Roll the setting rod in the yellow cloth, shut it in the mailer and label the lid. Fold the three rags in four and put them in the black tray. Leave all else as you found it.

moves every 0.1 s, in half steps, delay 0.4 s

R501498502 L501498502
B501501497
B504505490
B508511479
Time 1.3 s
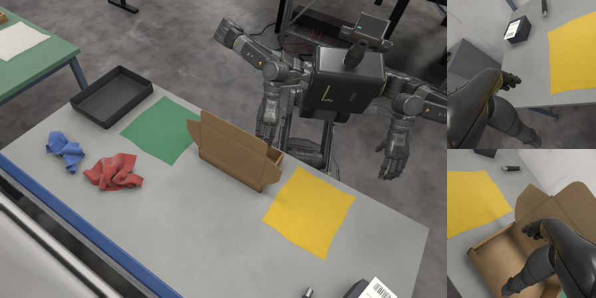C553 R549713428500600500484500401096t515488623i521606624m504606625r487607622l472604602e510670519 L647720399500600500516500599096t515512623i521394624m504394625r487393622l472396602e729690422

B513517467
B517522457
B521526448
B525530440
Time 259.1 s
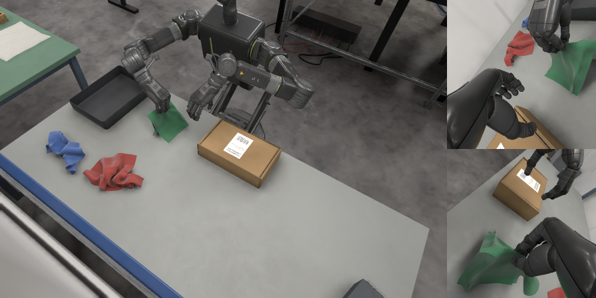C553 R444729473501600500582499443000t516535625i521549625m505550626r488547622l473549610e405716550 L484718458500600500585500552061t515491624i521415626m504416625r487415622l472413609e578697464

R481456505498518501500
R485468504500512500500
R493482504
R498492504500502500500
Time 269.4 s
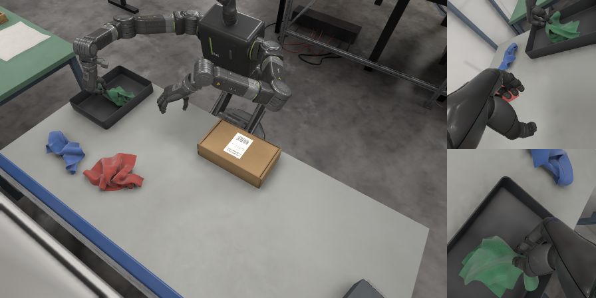C553 R370739505526588539451547427000t514535625i521549625m505550626r488547622l473549610e389702578 L458713457492600501600508498061t515491624i521415626m504416625r487415622l472413609e556699462

R500502497
R496508493
R494514487
R493520485
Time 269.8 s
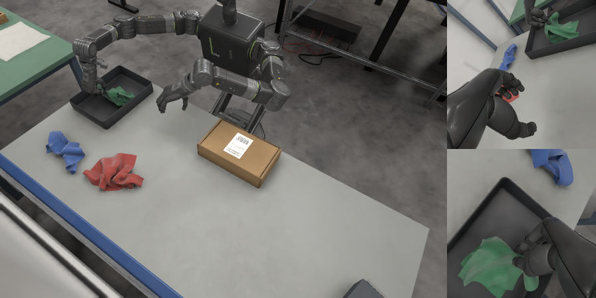C553 R370739505526588539451547427000t514535625i521549625m505550626r488547622l473549610e389702578 L457713458492600500600508497061t515491624i521415626m504416625r487415622l472413609e556699462

R493522482
R491522484
R493522482
R493524485
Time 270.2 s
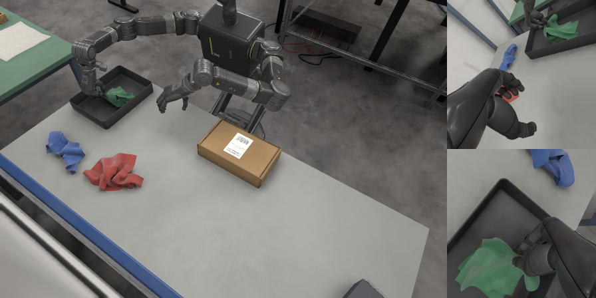C553 R369742503526588539451547427000t514535625i521549625m505550626r488547622l473549610e390703576 L457713458492600500600508497061t515491624i521415626m504416625r487415622l472413609e556699462

R493524485
R493522485
R495518488
R498512491
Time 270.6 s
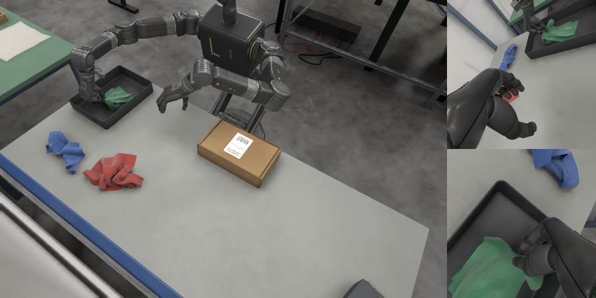C553 R367747499526588539451547427000t514535625i521549625m505550626r488547622l473549610e391705571 L457713458492600500600508497061t515491624i521415626m504416625r487415622l472413609e556699462

R500504497
R503500500
hold
hold
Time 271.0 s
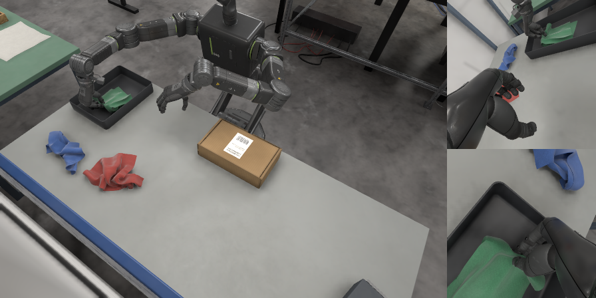C553 R365752496526588539451547427000t514535625i521549625m505550626r488547622l473549610e393707567 L457713457492600500600508497061t515491624i521415626m504416625r487415622l472413609e556699462

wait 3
R501496502i498482491l500501500
Rt503524490i499491496m499498497r499507501l499505500
R503494500t501503497i500511501m499510499r499515501l498516501
R503494500498500501500t500487500i500520501m499524502r499523500l499523500
R503492500t500483500i500520500m500520500r500517500l500517500
R501494502498500501500t500483501i500516499m500514500r501508499
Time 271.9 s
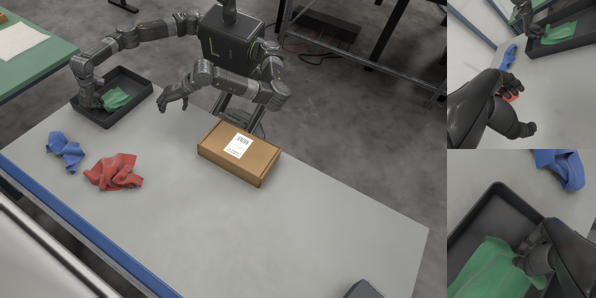C553 R365753495526588539451547427000t515535625i521549625m505550626r487547622l473549610e394707566 L457713457492600500600508497061t515491624i521415626m504416625r487415622l472413609e556699462

R501492502t500493500m500504499r501506499l501506499
R501494502498500501500i500503500m500501500
R501494502r500504500
R501494502498500501500
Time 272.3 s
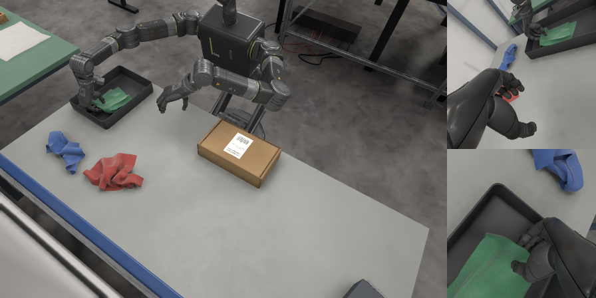C553 R365752495526589538451546426030t515525624i521568626m504571626r487569622l472570610e394707567 L457713457492600500600508497061t515491624i521415626m504416625r487415622l472413609e556699462

Ri500499500
R503494500498500501500
R503494500
R503494503498500501500
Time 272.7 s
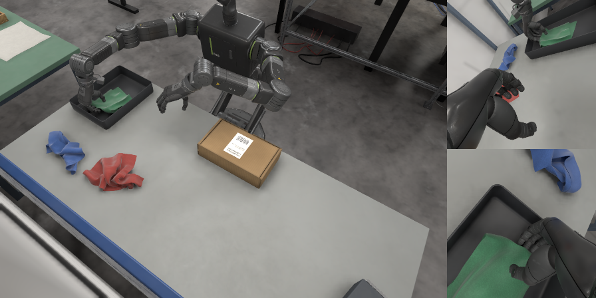C553 R364751495525589538451545426038t515521624i521573626m504573625r487573621l472575609e393707567 L457713457492600500600508497061t515491624i521415626m504416625r487415622l472413609e556699462

R503496503
hold
hold
R504482502497500503500t500495500i500506500m500506500r500506500l500506500
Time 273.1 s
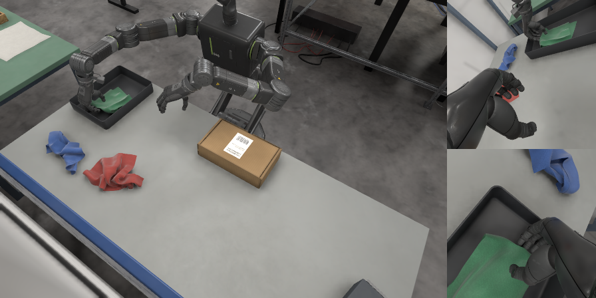C553 R364750495525590537450544425037t515521624i521572626m504573625r487573622l472575609e393706567 L457713457492600500600508497061t515491624i521415626m504416625r487415622l472413609e556699462

R504466502494500505500t500491500i500509500m500509500r500509500l501506500e496482514
R507448505488500507500l501506500
R509438505485500510500i500505500l500504500
R515434508483500511500l499503500
R519436513485500510500
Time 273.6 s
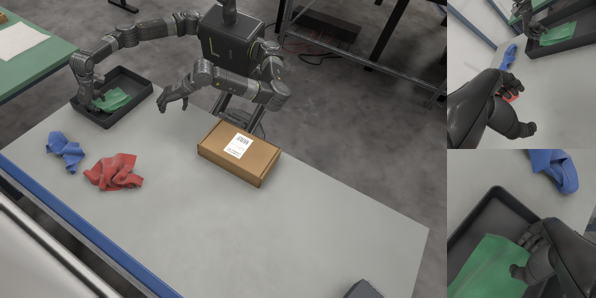C553 R365750495524590536450543425039t515520624i521573626m504574625r487574622l472576609e393706569 L457713457492600500600508497061t515491624i521415626m504416625r487415622l472413609e556699462

R527440519486500509500l500501500
R533440524486500509500
R541444531488500507500
R544448534488500507500
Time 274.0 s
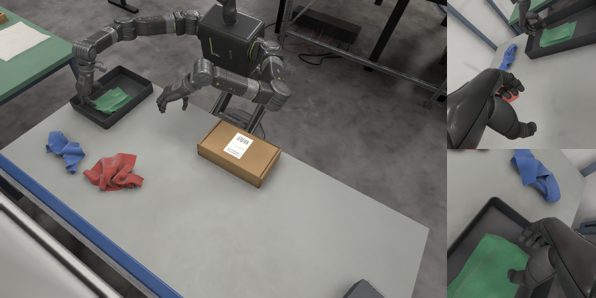C553 R366738495517595527447532421055t515512624i521582626m504582625r487582622l473583609e390702576 L457713458492600500600508497061t515491624i521415626m504416625r487415622l472413609e556699462

R541458531490500506500e494486539
R532470523493500504500
R519484513
hold
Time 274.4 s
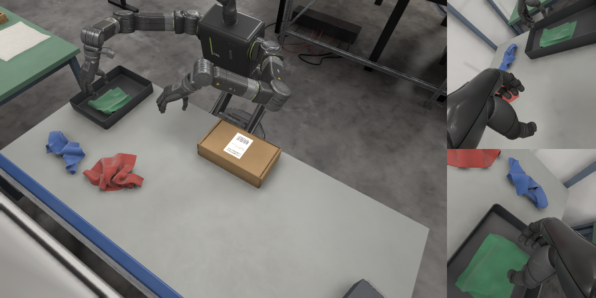C553 R372727500511598517446521419055t515512624i521582626m504582625r487582622l473584609e387699586 L457713457492600500600508497061t515491624i521415626m504416625r487415622l472413609e556699462

R503498500500500500500
hold
R501494502 L503494503
R503482503e501508489 L503482503e488510502
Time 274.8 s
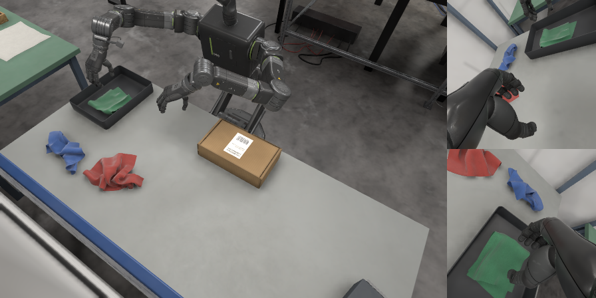C553 R378721504508599512445514418055t515512624i521582626m504582625r487582622l473584609e386697593 L457713458492600500600508497061t515491624i521415626m504416625r487415622l472413609e556699462

R505462503498500501500e505512481 L504464505498500501500e477514506
R505448503e511506475 L505448503e469508513
R503442503e515494472 L505442503e467494517
R501450502e517490473 L503450500e469488519
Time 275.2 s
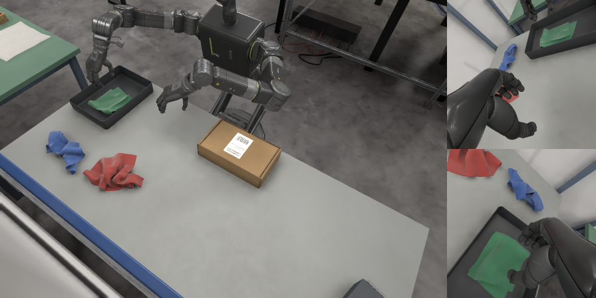C553 R378720504508599512445514418055t515512624i521582626m504582625r487582622l473584609e386697593 L457713458492600500600508497061t515491624i521415626m504416625r487415622l472413609e556699462

R502460499e517490473 L499460498e471488519
R500474497e518496477 L499474496502500499500e476492518
R500490497e516506479 L500490497e479504515
R502500499503500500500e508510485 L502500499e486510509
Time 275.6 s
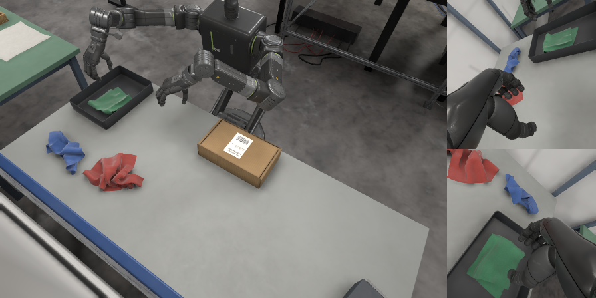C553 R378711505508599511445513417055t515512624i521582626m504582625r487582622l473584609e388698589 L458703458491600499600509497061t515491624i521415626m504416625r487415622l472413609e551699464

hold
hold
hold
hold
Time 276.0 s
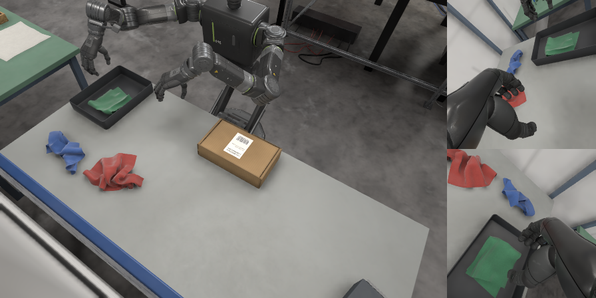C553 R378705504508599511445513418055t515512624i521582626m504582625r487582622l473584609e391697584 L457697458491600500600509497061t515491624i521415626m504416625r487415622l472413609e546698468

B506500500
B517500500
B530500500
B541499500
